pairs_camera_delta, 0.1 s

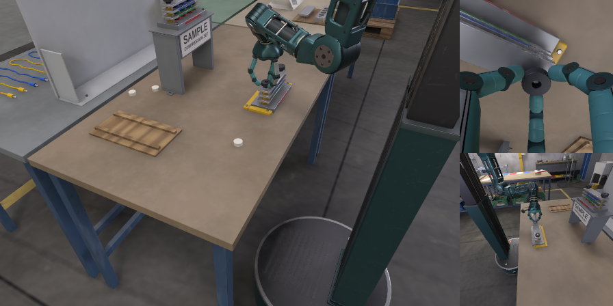R 125 -247 1115, 2 77 64, -52 56 -65, 33, tips 0 -25 152, 21 12 152, -22 12 152. Base. Camera 1442, -2 -76 -65

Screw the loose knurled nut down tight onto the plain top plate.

position x=+0 y=+0 z=+0 rotation rx=-0.1 ry=-21.8 rz=-18.1 grip=+5 thumb thumb_x=+0 thumb_y=-2 thumb_z=+0 index index_x=+2 index_y=+1 index_z=+1 middle middle_x=-2 middle_y=+1 middle_z=+0 | base forward=+0 left=+0 turn_left=+0.0
